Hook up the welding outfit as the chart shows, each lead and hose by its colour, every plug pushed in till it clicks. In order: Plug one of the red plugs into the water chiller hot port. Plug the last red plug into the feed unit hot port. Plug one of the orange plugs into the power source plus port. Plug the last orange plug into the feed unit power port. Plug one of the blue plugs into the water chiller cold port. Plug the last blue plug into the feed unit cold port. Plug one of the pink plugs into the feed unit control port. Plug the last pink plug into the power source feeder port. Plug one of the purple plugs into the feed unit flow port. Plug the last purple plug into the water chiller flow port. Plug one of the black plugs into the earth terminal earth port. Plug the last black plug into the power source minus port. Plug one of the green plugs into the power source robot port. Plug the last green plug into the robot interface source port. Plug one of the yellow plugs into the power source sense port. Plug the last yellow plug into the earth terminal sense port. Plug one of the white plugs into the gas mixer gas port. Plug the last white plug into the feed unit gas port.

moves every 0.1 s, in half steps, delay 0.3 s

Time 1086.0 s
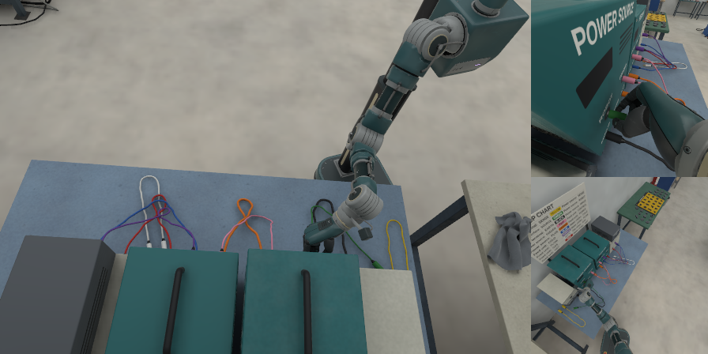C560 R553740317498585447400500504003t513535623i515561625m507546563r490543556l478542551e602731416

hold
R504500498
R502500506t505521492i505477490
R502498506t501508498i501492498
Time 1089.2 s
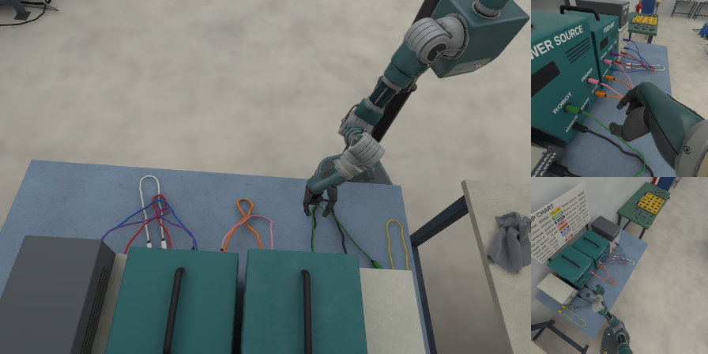C560 R554727349498584446400500504018t515524624i515570625m506543574r490540566l479539559e599740436

R570524485500470500500
R574530477498468500500e512510524
R572536471498468500500e508508522
R570544465498468500500e510506514
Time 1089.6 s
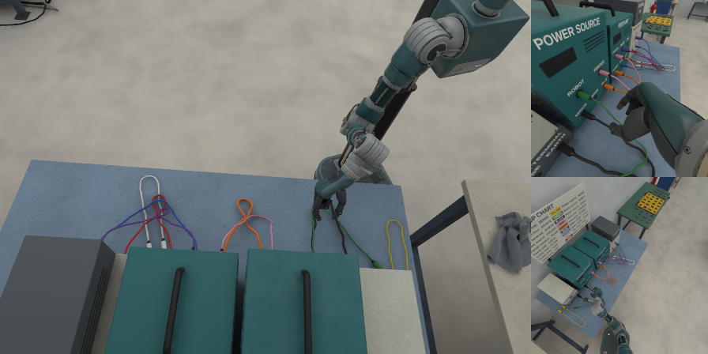C560 R564731347506584447401500489018t515524624i515570625m506543574r490540566l479539559e602741439

R570546463498468500500e510504510
R570546471500470500500
R572544485500468500500
R574542501498468500500
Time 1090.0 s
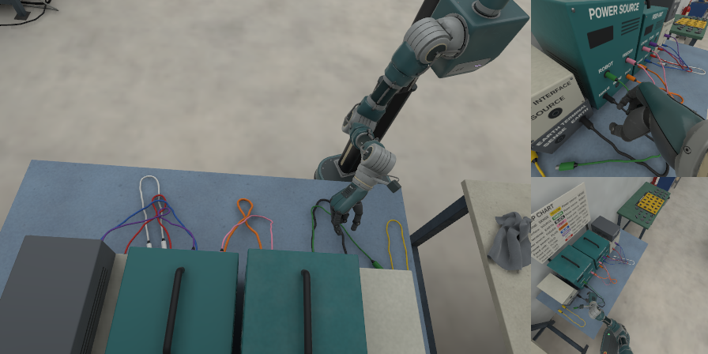C560 R582740339520584449407500464018t515524624i515570625m506543574r490540566l479539559e605743444

R574542511498470498500
R568548505498476498500
R556556492500482500500
R540556482500490500500
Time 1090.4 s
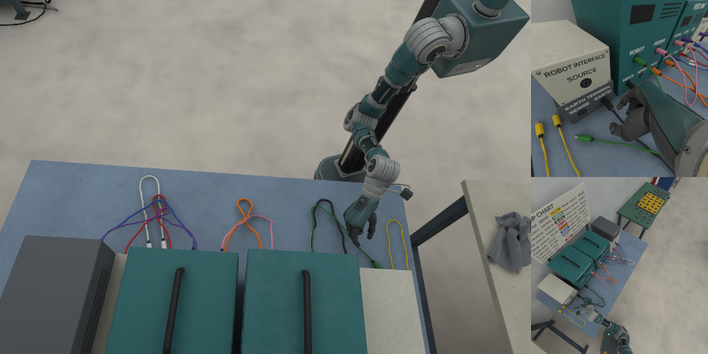C560 R597750338531584455417500444018t515524624i515570625m506543574r490540566l479539559e607745449

R528550480e512502496
R516530488
hold
hold
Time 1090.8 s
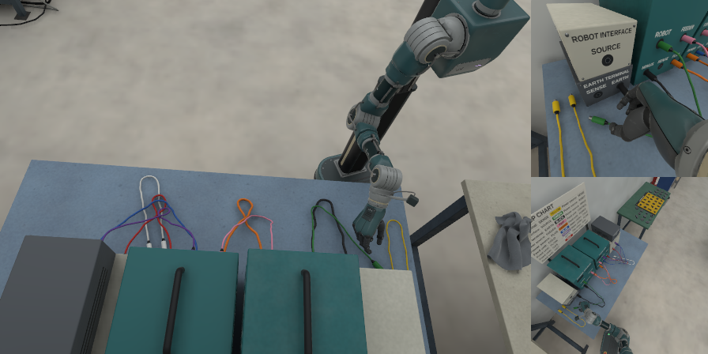C560 R607762335535584458422500437018t515524624i515570625m506543574r490540566l479539559e610746451

hold
R504510496
R506522490
R510532486
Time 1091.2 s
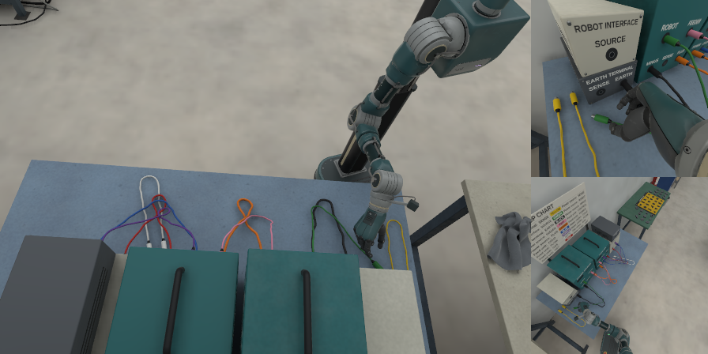C560 R607763334535584458422500437018t515524624i515570625m506543574r490540566l479539559e611746451

R510536486
R512538486
R512534486
R512528486e500500490
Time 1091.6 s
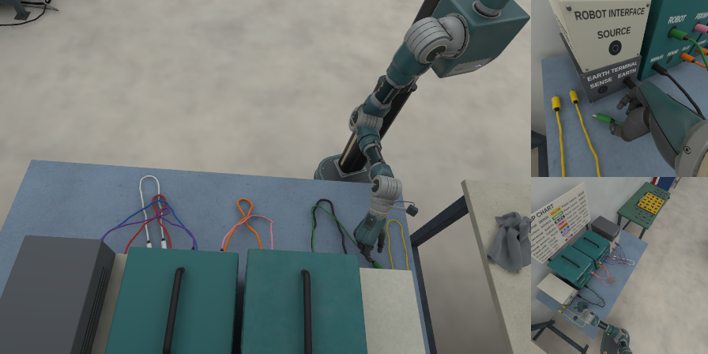C560 R609768332535584458422500437018t515524624i515570625m506543574r490540566l479539559e612746449

R510522490e490498492
R506516494e486496494
R506512496e486496496
Re490498496
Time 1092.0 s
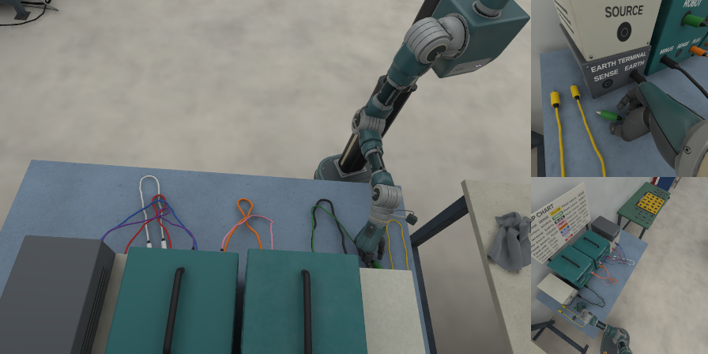C560 R611775328535584458422500437018t515524624i515570625m506543574r490540566l479539559e614746447

hold
hold
Rt500502500i500497500
Rt500504500i500495500
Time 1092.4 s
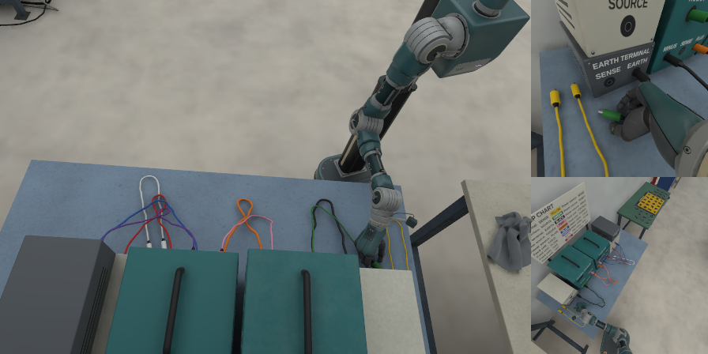C560 R612777327535584457422500437018t516524624i515570625m506543574r490540566l479539559e612746446

hold
Rt499504500i500495500
Rt499503500i500495500
Rt499503500i500495500
Rt499504500i500494500
Rt499504500i500494500
